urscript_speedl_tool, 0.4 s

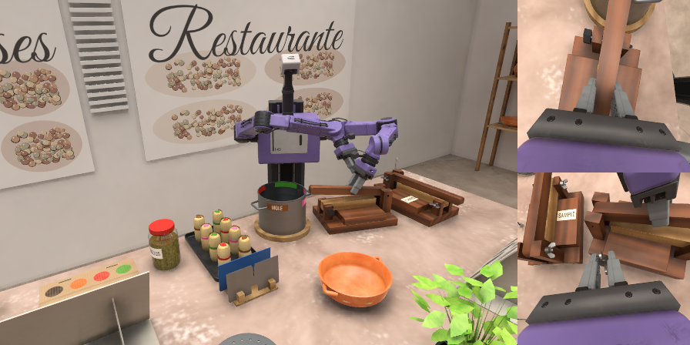R 426 578 1472, 40 74 -54, -80 0 -59, 18. L 374 606 1322, -48 87 -10, -21 0 98, 30. Base. Camera 752, -1 37 93, 100 3 0

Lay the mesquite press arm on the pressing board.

speedl(in_tool([0.000, 0.000, 0.000, 0.00, 0.00, 0.00]), a=5) # right
rq_move(255) # right
speedl(in_tool([-0.009, 0.001, 0.026, -0.01, -0.15, -0.01]), a=5) # left
rq_move(254) # left
set_base([0.000, 0.000, 0.000])
